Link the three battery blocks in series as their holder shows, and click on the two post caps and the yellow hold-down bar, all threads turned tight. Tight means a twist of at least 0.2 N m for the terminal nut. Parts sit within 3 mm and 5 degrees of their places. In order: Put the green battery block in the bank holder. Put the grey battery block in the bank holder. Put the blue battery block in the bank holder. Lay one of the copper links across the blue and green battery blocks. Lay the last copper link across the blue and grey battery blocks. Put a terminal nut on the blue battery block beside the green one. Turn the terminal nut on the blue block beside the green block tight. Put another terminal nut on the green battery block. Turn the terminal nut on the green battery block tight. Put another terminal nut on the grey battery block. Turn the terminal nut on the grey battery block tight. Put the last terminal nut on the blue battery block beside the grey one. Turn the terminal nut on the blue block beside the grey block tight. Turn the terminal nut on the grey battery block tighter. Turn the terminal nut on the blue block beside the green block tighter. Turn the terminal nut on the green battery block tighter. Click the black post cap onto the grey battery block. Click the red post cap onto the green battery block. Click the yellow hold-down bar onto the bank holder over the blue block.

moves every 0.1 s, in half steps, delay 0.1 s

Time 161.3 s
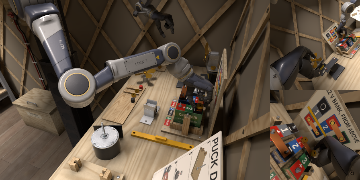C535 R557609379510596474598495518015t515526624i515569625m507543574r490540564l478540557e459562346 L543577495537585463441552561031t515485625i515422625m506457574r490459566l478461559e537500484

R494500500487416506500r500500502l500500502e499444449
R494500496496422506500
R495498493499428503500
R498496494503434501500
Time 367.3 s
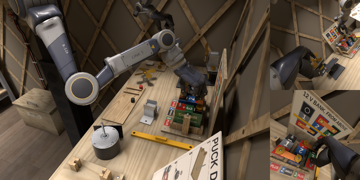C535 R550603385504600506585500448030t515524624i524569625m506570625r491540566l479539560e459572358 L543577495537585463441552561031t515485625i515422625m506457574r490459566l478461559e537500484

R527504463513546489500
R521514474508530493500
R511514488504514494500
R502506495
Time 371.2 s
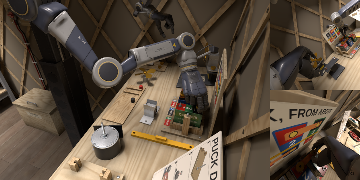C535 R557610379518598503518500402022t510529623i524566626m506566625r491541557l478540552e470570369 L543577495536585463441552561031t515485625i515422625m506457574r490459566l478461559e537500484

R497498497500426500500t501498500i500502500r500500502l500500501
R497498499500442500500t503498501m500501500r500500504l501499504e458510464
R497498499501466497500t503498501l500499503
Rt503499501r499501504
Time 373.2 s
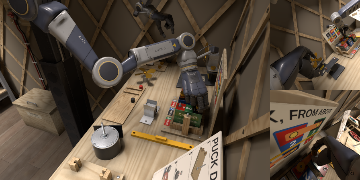C535 R557610379519598499494500400016t511532623i524560625m506565625r490540559l479539554e477566376 L543577495537585463441552561031t515485625i515422625m506457574r490459566l478461559e537500484

Rt509523492i498490497m499485494l500501498
R491498499500502500500t505522492m499485493l500501498
Rr499501499
Rt503516494i498493497m500488495
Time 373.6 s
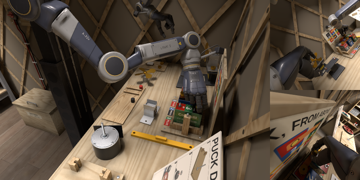C535 R557610379519598497488500401015t515532624i524560625m506565625r490541557l479541552e478565377 L543577495536585463441552561031t515485625i515422625m506457574r490459566l478461559e538500484

R491500499500498500500t501506498i499498499m500496499r500501500
R491500499500492500500t500499500i500501500m500501500r501499501l500500501
R490498497500468500500t500498500i500502500m500502500
R492500496501444502500t500497500i500503500m500503500
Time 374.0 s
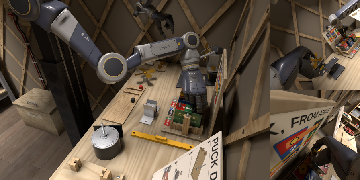C535 R557610379519598499498499400019t515530624i525562625m506567626r491541557l478541552e476567375 L543577495536585463441552561031t515485625i515422625m506457574r490459566l478461559e538500484

R494500494502426499500t500497500i500503500m500504500e442528444
R494498494502416499500m500501500e435526440
R497498497500422500500e441522453
R499498498499438498500
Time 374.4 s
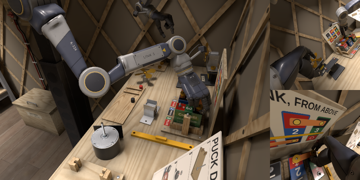C535 R556610378515598510553500415025t515528624i525565625m506569626r491540558l478541552e463573364 L542577495537585463441552561031t515485625i515422625m506457574r490459566l478461559e537500484

R498498501499466498500
hold
R498498501502498499500
hold
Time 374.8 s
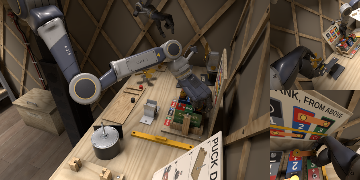C535 R556610379514598512565500424025t515528624i525565625m506569626r491540558l478541552e459574362 L543577495537585463441552561031t515485625i515422625m506457574r490459566l478461559e537500484

hold
Rt500502501i499495500m500495500r499500508l501498507
Rt500503501i499494500
R498500501t500504501i499499500m500494500
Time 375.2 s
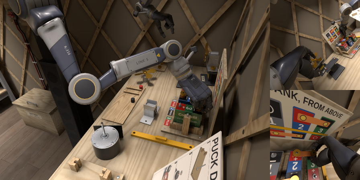C535 R556609379514598513565500424021t515529625i525563626m506565626r490540564l479539558e459574362 L543577495537585463441552561031t515485625i515422625m506457574r490459566l478461559e537500484

Rt500501500m500494500
R496500501500502500500t500503499i499496499m500499499
R496500499500506500500t501513496i499490498m500495497r500500499l500500499
R496500501500528500500t502523492i498486496m499490495r500500497l500500497
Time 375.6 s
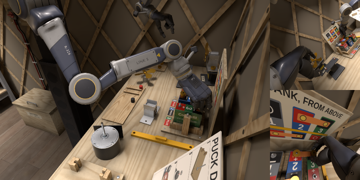C535 R556610379515598512564500423018t515530624i524563626m506564625r490540565l479539559e460574362 L543577495537585463441552561031t515485625i515422625m506457574r490459566l478461559e537500484

R496500501500556500500t503529489i497483494m499486494l501500497
R499498503500576500500t505528489r500500497e563474542
R499498503498584501500r500500497l501501497
R498498501498576501500t509526490
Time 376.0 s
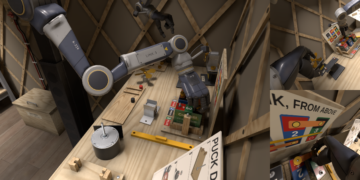C535 R557610379519598503517500401015t510532624i525561626m506563625r490540561l479539556e472569371 L543577495537585463441552561031t515485625i515422625m506457574r490459566l478461559e537500484

R496498501500560500500t511526490m500486494r500500497l500500498
R494498500502534499500t513526490m500485493r500501497l500500498
R494498500502512499500
Rt516525490r500501498l500501498
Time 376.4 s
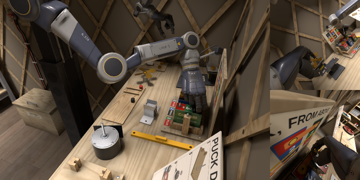C535 R557610379519598498488500401013t507533623i526560626m506564625r490541558l479540553e478566377 L543577495536585463441552561031t515485625i515422625m506457574r490459566l478461559e537500484

hold
Rt513519494i496488496m499489496
Rt504507499i498496499m500496499l500500501
Rt499499500i500500499m500501500r500500501l500499501
R497500497t499498500i500501500m500502500
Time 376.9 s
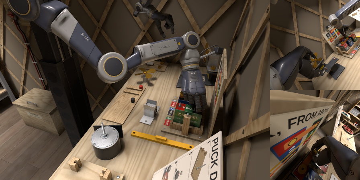C535 R557610379519598498488500401015t508533623i526562626m506564626r490541557l478540552e478565377 L543577495537585463441552561031t515485625i515422625m506457574r490459566l478461559e537500484

Rt500497500i500502500m500503500
Rt500496500i500503500m500504500
Rt504494500i499506499r500499503l500500503
Rt506496501i498505500m500501500r500498503
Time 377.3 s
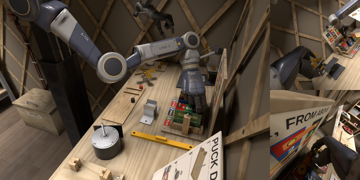C535 R556610379518598498488500401023t507529623i526565626m506568626r490541558l478539553e478565377 L543577495537585463441552561031t515485625i515422625m506457574r490459566l478461559e537500484

Rt506498501i498503500r500499505l501499503
Ri499500500r500500504l501499503
hold
Rt501500500r500500502
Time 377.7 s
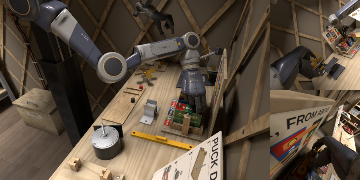C535 R556610379518598498488500401028t514526624i524569626m506569626r490540564l479538557e478565377 L543577495537585463441552561031t515485625i515422625m506457574r490459566l478461559e537500484

R497496499t501500500r500500502l500500501
R497488499
R497480499l500501501
R496476499
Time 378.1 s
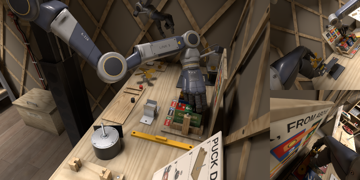C535 R557607379519598498488500401028t515526624i524568625m506569626r490540566l479539559e478565377 L543577495537585463441552561031t515485625i515422625m506457574r490459566l478461559e537500484

R496478499
R497486499
hold
hold
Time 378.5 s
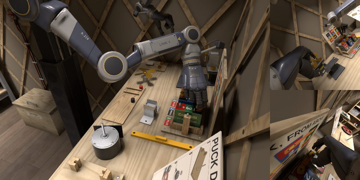C535 R556605379519598498488500401028t515526624i524568625m506569626r490540566l479539559e479564376 L543577495537585463441552561031t515485625i515422625m506457574r490459566l478461559e537500484

hold
Rt500499500i499502500m500499499
Rt500491502i498511502m499491494
Rt500478502i496524502m499478477
Rt501469500i496531499m500478462
Rt500472497i494525496m502489462
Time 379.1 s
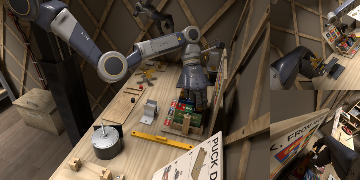C535 R556605379519598498488500401043t514510627i521587628m504551609r490540566l479539559e479564377 L543577495537585463441552561031t515485625i515422625m506457574r490459566l478461559e537500484

Ri495513496m501497474
Rt500493498
Rm500499495
hold
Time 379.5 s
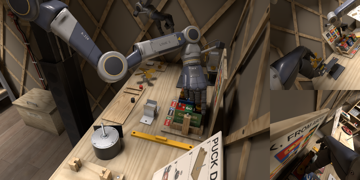C535 R556605379518598498488500401071t515489623i516605624m506544576r490540566l479539559e479564377 L543577495537585463441552561031t515485625i515422625m506457574r490459566l478461559e537500484

Rt500499500
hold
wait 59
R489484506499494496500t500506502i499490502
R475472515500488494500t500514502i499482502
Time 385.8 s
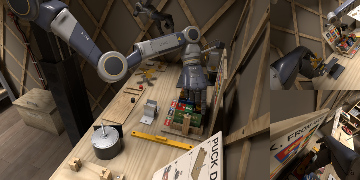C535 R556604379519598498489500401072t515488623i516605624m506544574r490540566l479539559e478565376 L543577495537585463441552561031t515485625i515422625m506457574r490459566l478461559e537500484

R450482528500474487500t500513501i500484501e450538471
R429494539500460481500t500510500i500488500e416558465
R414502551501456478500i500489500e395566477
R408502557504456480500t500504500i500488500e383562492
